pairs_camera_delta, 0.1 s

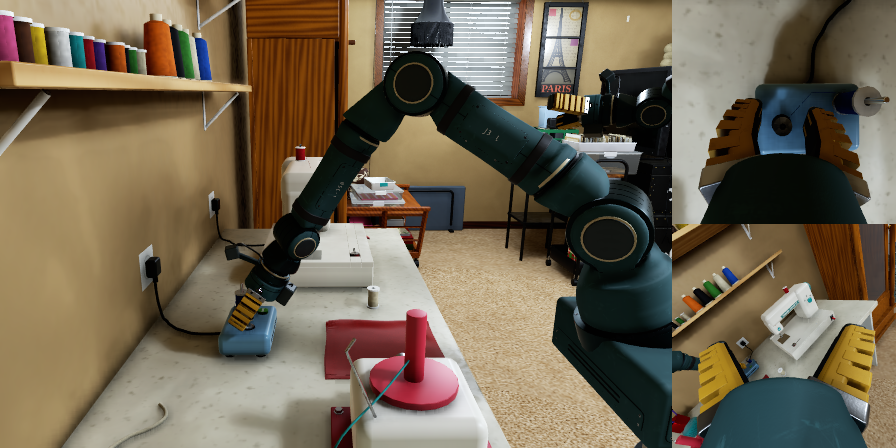R 493 -253 1134, -84 -7 53, 52 17 84, 87. L -179 176 972, -54 79 29, 14 -25 96, 47. Camera 1296, 0 -97 -25

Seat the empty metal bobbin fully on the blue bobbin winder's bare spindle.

R: position x=+0 y=+0 z=+0 | L: position x=+2 y=-22 z=-6 grip=-1
